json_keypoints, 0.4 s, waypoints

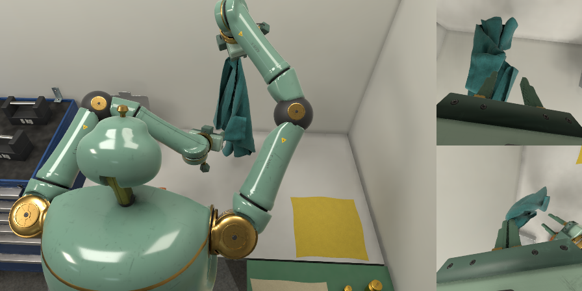R 580 -202 560, 50 -1 -87, -81 -36 -46, 2. L 506 -144 291, 84 -18 -50, 21 98 -1, 50. Base. Camera -321 -246 1131, 67 7 -74, 10 -100 -1
{"right": {"points": [520.7, -201.0, 664.1, 589.2, -198.0, 565.0, 571.3, -205.9, 554.8]}, "left": {"points": [404.5, -122.3, 351.7, 513.0, -109.8, 290.9, 498.5, -178.3, 291.3]}, "base": [0.0, 0.0, 0.000]}

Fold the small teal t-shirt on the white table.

{"right": {"points": [520.5, -201.0, 664.3, 588.2, -198.4, 564.8, 572.0, -205.6, 555.6]}, "left": {"points": [411.2, -122.5, 351.2, 519.7, -110.1, 290.4, 505.2, -178.5, 290.8]}, "base": [0.1, 0.0, 0.000]}
